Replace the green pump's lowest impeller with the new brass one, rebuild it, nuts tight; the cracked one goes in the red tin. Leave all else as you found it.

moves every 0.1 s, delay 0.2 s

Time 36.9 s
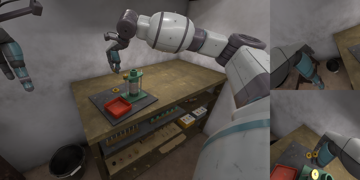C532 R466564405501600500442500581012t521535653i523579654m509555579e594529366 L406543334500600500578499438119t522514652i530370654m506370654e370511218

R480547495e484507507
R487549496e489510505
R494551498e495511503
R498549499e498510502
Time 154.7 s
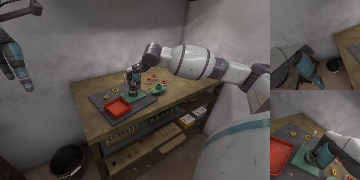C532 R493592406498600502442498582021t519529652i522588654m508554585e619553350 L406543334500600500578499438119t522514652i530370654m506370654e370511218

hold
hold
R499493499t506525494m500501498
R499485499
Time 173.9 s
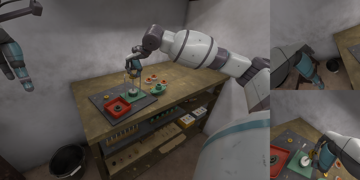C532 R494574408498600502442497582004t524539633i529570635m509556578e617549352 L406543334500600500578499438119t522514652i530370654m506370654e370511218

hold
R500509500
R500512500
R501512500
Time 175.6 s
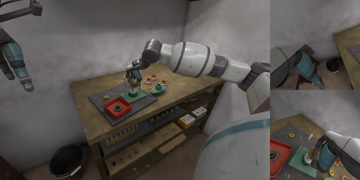C532 R494590408498600502442497582004t525539633i529569635m509556578e619553351 L406543334500600500578500438119t522514652i530370654m506370654e370511218

R500518500
R500515500
R500513500
R500510500
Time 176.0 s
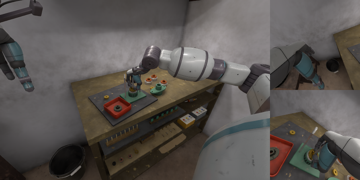C532 R494596408498600502442497582004t525539633i529569635m509556578e619553350 L406543334500600500578500438119t522514652i530370654m506370654e370511218

hold
R500508500
hold
Rt504515494i501485491
Rt502505498i500495497
R500507499t500499500i499500500
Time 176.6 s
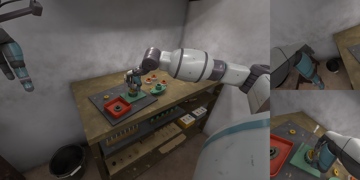C532 R494597409498600502442497582004t525539632i529569635m509556578e619554350 L406543334500600500578500438119t522514652i530370654m506370654e370511218

R500505499
Ri500501501
R500504500t500499500
R500503500t500496501i500504501
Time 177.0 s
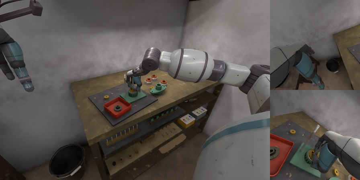C532 R494597408498600502442497582005t525537632i529570634m509556578e619554350 L406543334500600500578499438119t522514652i530370654m506370654e370511218

Rt500492502i499510501m500499504
R500501500t500490501i498516501m500498508
R501492500t500490501i498517500m500498509
R500481500t500493500i497513500m500499509
R500464500t499500500i497502500m500500507
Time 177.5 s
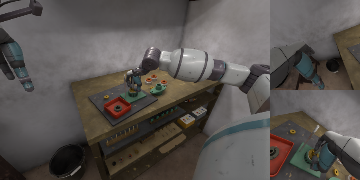C532 R494597408498600502442498582015t525531633i528578635m509555582e619554350 L406543334500600500578499438119t522514652i530370654m506370654e370511218

R499451500t499504500i498496500
R500445501t500506500i500494500
R502446503t500505500
R506454509t500504500
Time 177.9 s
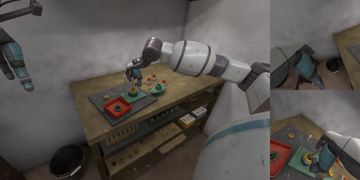C532 R494580408498600502442497582022t524528633i525586635m509554592e617551352 L406543334500600500578499438119t522514652i530370654m506370654e370511218

R510464517
R517478527
R523492535
R527506541e506504496
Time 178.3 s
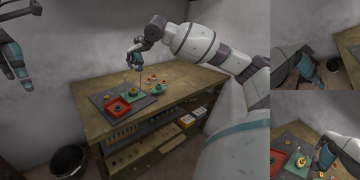C532 R496564412498600502442497582016t524533633i526584635m509554592e615547354 L406543334500600500578499438119t522514652i530370654m506370654e370511218

R529515543
R529521543
R529522543
R528522544
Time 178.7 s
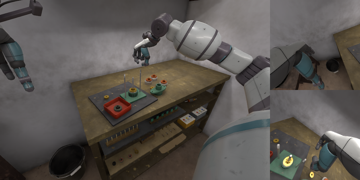C532 R509565430499600501442498581016t524533633i526584635m509554592e617549352 L406543334500600500578499438119t522514652i530370654m506370654e370511218

R528522544
R528522543
R529522543
R528522542
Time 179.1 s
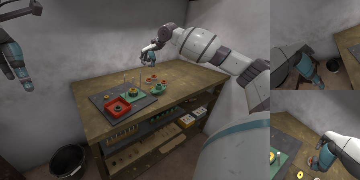C532 R521574448499600501442499581016t524533633i526584635m509554592e617550352 L406543334500600500578500438119t522514652i530370654m506370654e370511218

R527521541
R523523535
R517525527
R510525516
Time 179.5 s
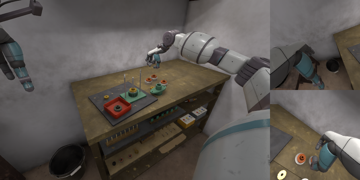C532 R531582464499600501442499581016t524533633i526584635m509554592e615548353 L406543334500600500578500438119t522514652i530370654m506370654e370511218

R505523507
R501514502
R500505500501500500500
hold
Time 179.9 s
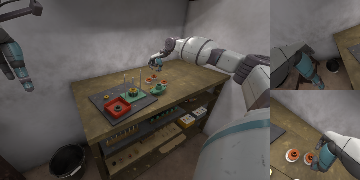C532 R536593471499600501442498581016t524533633i526584635m509554592e614546355 L406543334500600500578499438119t522514652i530370654m506370654e370511218

R500500500
Ri500500501
Rt500497505i499505507m500500506
Rt500485515i500519517m498507527
Rt502466520i501535518m498535553
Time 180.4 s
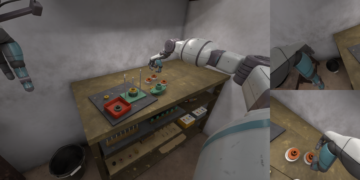C532 R536594472499600502442498581016t524533633i526584636m509554592e614546355 L406543334500600500578499438119t522514652i530370654m506370654e370511218

Rt501461514i504537511m501566554
Rt499469504i507523502m504563534
Rt496485499i505507500m501540510
Rt497493498i505503499m500520500
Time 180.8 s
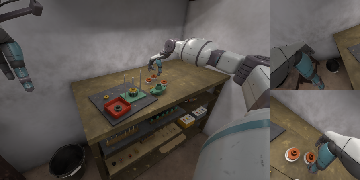C532 R536594472499600502442498581094t525497654i528624655m508598652e614546355 L406543334500600500578499438119t522514652i530370654m506370654e370511218

hold
Rt499502501i501500500m500501500
R500502500t499506501i500495501m500493500
R500506500t500509501i500491501m500489500
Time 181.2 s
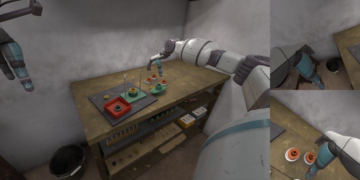C532 R536594472499600502442498581119t522487652i534629654m509629655e614546355 L406543334500600500578499438119t522514652i530370654m506370654e370511218

R500510500t500511501i500489501m500489500
R500511500t500511501i500490500m500489500
R500511500i500490500m500489500
R500510499t500503499i500490500m500495500
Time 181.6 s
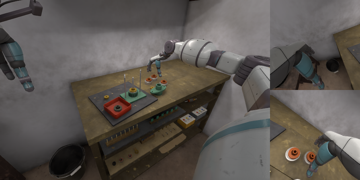C532 R536597472499600502442498581101t521496653i533618655m509616655e614547355 L406543334500600500578499438119t522514652i530370654m506370654e370511218

R500510499t500501498i500497500m500495500
R500510500t500504499i500497500
R500511500t500504500i500502500m501500500
R500511500t501513501i500492500m500493499
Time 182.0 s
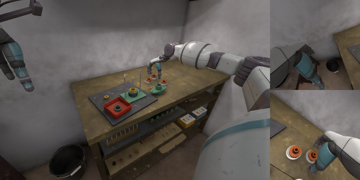C532 R536600471499600502442498581086t521502654i533609655m509609655e614547354 L406543334500600500578499438119t522514652i530370654m506370654e370511218

R500511500t500500499i500500499m500499500
R500510500t500501499i500498499
R500507500t500512499i500494500m500495500
R500503500t500501500i500500501m500502500
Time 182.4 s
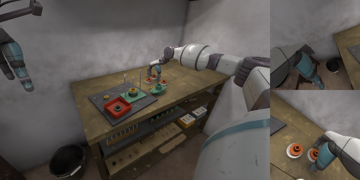C532 R536605471499600502442498581072t522512654i533605655m509603654e614547354 L406543334500600500578499438119t522514652i530370654m506370654e370511218

Ri500501500
Rt500493500
hold
hold
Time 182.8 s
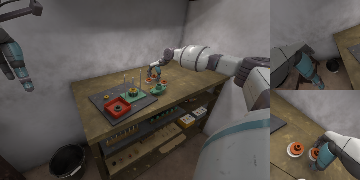C532 R536607471499600502442498581071t521513653i533605655m509605654e614547354 L406543334500600500578499438119t522514652i530370654m506370654e370511218

Rt500503500i500497500m500498500
Rt500506500i500494500m500495500
hold
Rt500505500i500495500m500495500
Rt500504500i500495500m500495500
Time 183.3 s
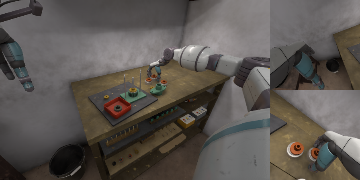C532 R536607471499600502442498581072t522512653i533603654m509605655e614547354 L406543334500600500578499438119t522514652i530370654m506370654e370511218

Ri500495500m500495500
Rt500503500i500495500m500495500
Rt500499500i500495500m500495500
Ri500496500m500495500
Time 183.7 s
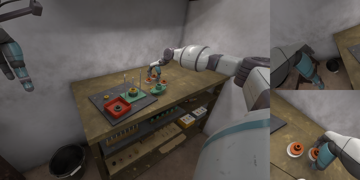C532 R536607471499600502442498581059t522517653i533596654m509598655e614547354 L406543334500600500578499438119t522514652i530370654m506370654e370511218

Ri500501500m500495500
Rm500495500
Rt500502500i500499500m500499500
Rt501517498i500491499m500493498
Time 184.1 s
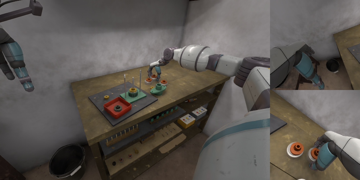C532 R536607471499600502442498581057t522516653i533594655m509592655e614547354 L406543334500600500578499438119t522514652i530370654m506370654e370511218

Rt502531495i499485498m500487496
Rt503538491i498481496m499482494
hold
Rt503538490i498479495m499481493
R500497500m500481494
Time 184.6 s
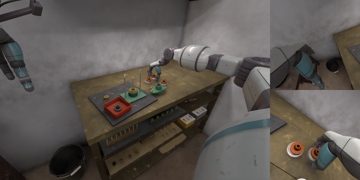C532 R536607471499600502442498581051t522520653i534593654m508590654e614547354 L406543334500600500578499438119t522514652i530370654m506370654e370511218

R500495500
R500493500
R500493500
hold
R500497500
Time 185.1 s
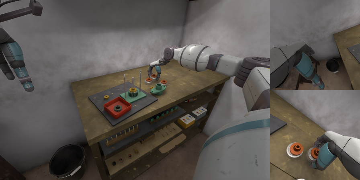C532 R536605471499600502442498581050t522521653i535592654m509590654e614547354 L406543334500600500578499438119t522514652i530370654m506370654e370511218

hold
hold
R499490499
R499478499
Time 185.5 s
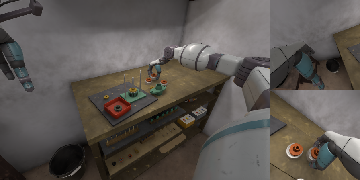C532 R536604472499600502442498581050t522521653i535592654m509590654e614547354 L406543334500600500578499438119t522514652i530370654m506370654e370511218

R497463496
R495454492
R491450487
R488451482
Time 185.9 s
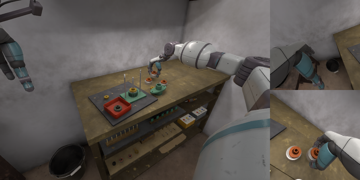C532 R536596471499600502442498581050t522520653i535592654m509590654e614547354 L406543334500600500578499438119t522514652i530370654m506370654e370511218

R483456475e503497499
R479461469
R476468464
R474472461
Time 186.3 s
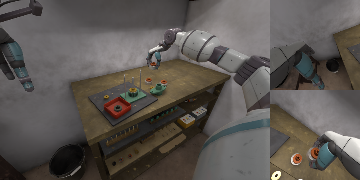C532 R531577464498600502442497582050t522521653i535592654m509590654e615547353 L406543334501600500578499438119t522514652i530370654m506370654e370511218

R473478459
R472482457
R471484457
R471484457
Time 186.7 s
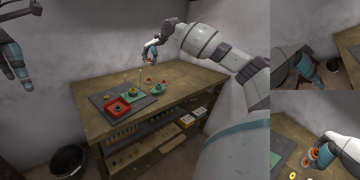C532 R519564446499600503442497582050t522521653i535592654m509590654e616549352 L406543334500600500578499438119t522514652i530370654m506370654e370511218

R471484456
R472484456
R473486459
R474490462
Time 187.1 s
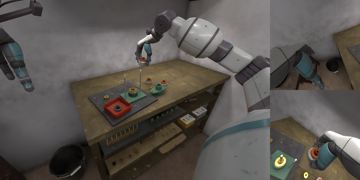C532 R509558430499600503442497582050t522521653i535592654m509590654e616548353 L406543334500600500578499438119t522514652i530370654m506370654e370511218

R478500467
R482508473
R487518480
R491525486
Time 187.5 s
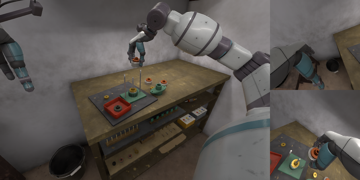C532 R498555414499600503442497582050t522521653i535592654m509590654e614545355 L406543334500600500578499438119t522514652i530370654m506370654e371511218

R496531492
R498533496e508508495
R499528499
R500521499
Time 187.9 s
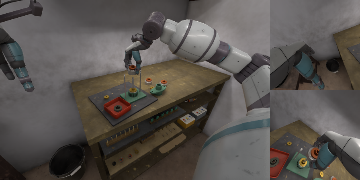C532 R494565407499600502442498582050t522521653i535592654m509590654e615547354 L406543334500600500578499438119t522514652i530370654m506370654e371511218

R500510500
hold
R500499500
hold
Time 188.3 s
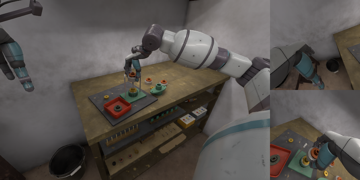C532 R493574407499600502442498582050t522521653i535592654m509590654e617549352 L406543334500600500578499438119t522514652i530370654m506370654e370511218

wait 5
R500500499t504538490i496478495m500482494
R501502498
R501504498
R501505499
R500505500
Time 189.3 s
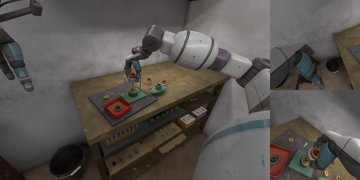C532 R494575407499600502442497582051t522520653i533593654m509590654e617549352 L406543334500600500578499438119t522514652i530370654m506370654e370511218

R500505500
R500504500
hold
hold
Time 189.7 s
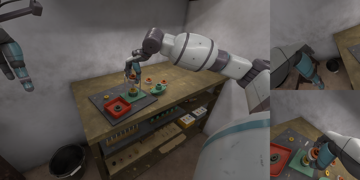C532 R494577407499600502442497581051t522520653i533593654m509590654e618550351 L406543334500600500578499438119t522514652i530370654m506370654e370511218

hold
R500507500
R500516501
R500524501
R500526500t502538490m500483495
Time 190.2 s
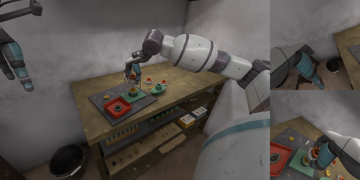C532 R494580407499600502442498582051t522520653i533593654m509590654e618550351 L406543334500600500578499438119t522514652i530370654m506370654e370511218

R501525500
R501521500
R500514500
R500509500
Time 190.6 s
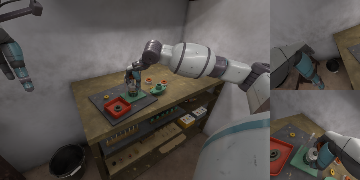C532 R494590407499600502442498581051t522520653i533593654m509590654e619553350 L406543334500600500578499438119t522514652i530370654m506370654e370511218

R500504500
hold
hold
R500501500t501520497i499489498m500491498
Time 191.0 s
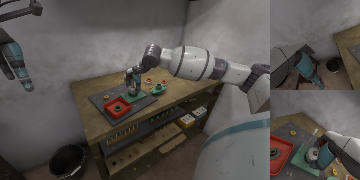C532 R494593407499600502442497581051t522520653i533593654m509590654e619553350 L406543334500600500578499438119t522514652i530370654m506370654e370511218

Rt501500500i500499500m500499500
Rt500499500i500501500m500501500
hold
Rt500501500i500501500m500501500
Rt500500499i500501500m500501500
Rt500496500i500505500m500505500
R500499500t499494500i500509500m500511500
R500493500t499494500i500509500
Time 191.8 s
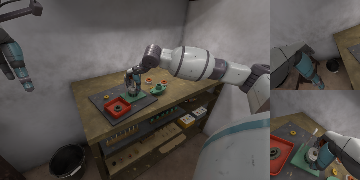C532 R494594407499600502442497581056t522518653i534595655m509592655e619554350 L406543334500600500578499438119t522514652i530370654m506370654e370511218

R499484500t500498500i500504500
R499471500
R499461500t500501500i500499500
R499456500t500501500i500499500
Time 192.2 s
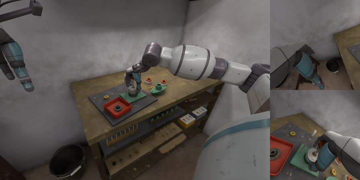C532 R494589407499600502442497581071t522512653i534604655m509603655e619553350 L406543334500600500578499438119t522514652i530370654m506370654e370511218

R499458499
R499467499
R500477500
R500489501
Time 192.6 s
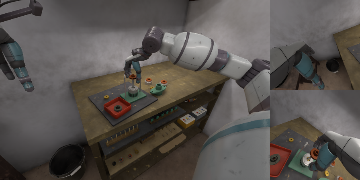C532 R493574407498600502442497582070t522513653i534603655m509603655e617550352 L406543334500600500578499438119t522514652i530370654m506370654e370511218

R500497500
hold
hold
Rt500502500i500498500m500498500
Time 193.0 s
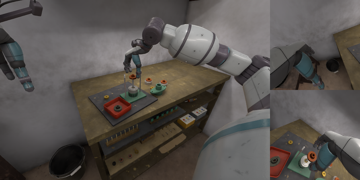C532 R493568407499600502442497581069t522513653i534603655m509603655e616548353 L406543334500600500578499438119t522514652i530370654m506370654e370511218

Rt500506500i500495500m500495500
Rt500509500i500492500m500491500
Rt500511500i500490500m500489500
Rt500511500i500489500m501489500
Rt500510500i500488500m501489500
Rt500509500i500488500m500489500
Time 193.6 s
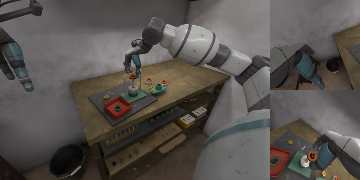C532 R493568407499600502442497581053t522521653i534595655m509595655e616548353 L406543334500600500578499438119t522514652i530370654m506370654e370511218

Rt500509500i500495500m500494500
Rt500508500i500495500m500494500
Rt499503500i500496500
Rt499500500i500499500m500499500
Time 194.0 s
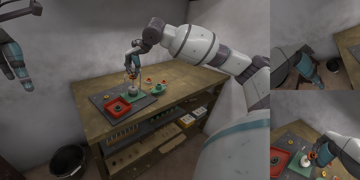C532 R493568407499600502442497581028t522534653i534582655m509582655e616548353 L406543334500600500578499438119t522514652i530370654m506370654e370511218

Rt500509498i499494499m499494498
R500501500t500501500i500499500m500499500
R500504500t501505499i500497499m500497499
R500509500t500497501i500502501m500502501
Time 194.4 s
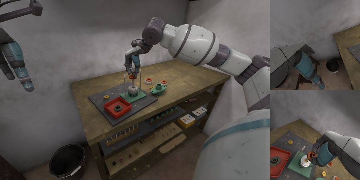C532 R493568407499600502442497581017t521540653i533577654m509577654e616548353 L406543334500600500578499438119t522514652i530370654m506370654e370511218

R500515500i500501500
R500522500
R500530501t500497501i501502501m500502501
R500532501i501502501
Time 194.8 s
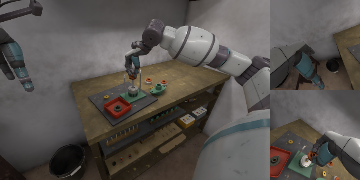C532 R493570407498600503442497581016t521540653i533576654m509577654e616549353 L406543334500600500578500438119t522514652i530370654m506370654e370511219

R500531500t501496501i501503501m501502501e505504496
R500530500m501503501
R500526500t501496501
R500521501i500504501
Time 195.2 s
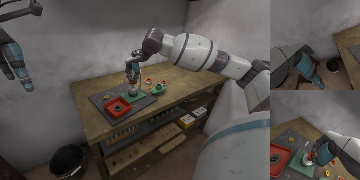C532 R493579407498600503442497582017t521539653i534576654m509577654e618550352 L406543334500600500578499438119t522514652i530370654m506370654e370511218

R500518501
R500516501t501495501
R501513501i501505501
hold
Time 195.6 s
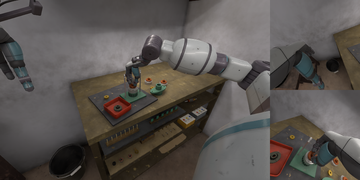C532 R493584407498600503442497581018t521539653i533576654m509578654e618551351 L406543334500600500578500438119t522514652i530370654m506370654e370511218

Rt501497501i501505501m500502501
Rm499502501
Ri500499500
Rt501496500i500499499m499505501
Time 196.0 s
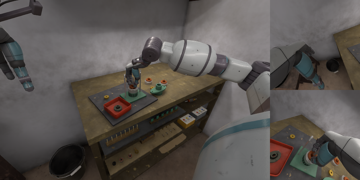C532 R493585407498600503442497581022t522537653i534580655m509578654e619552351 L406543334500600500578500438119t522514652i530370654m506370654e370511218

R501506500t501491500i500503499m500510501
R501506500499501500500t501486500i500507500m500515501
R500505501t501481500i500510500m500519501
R500503501t500481499i500511500m500516500
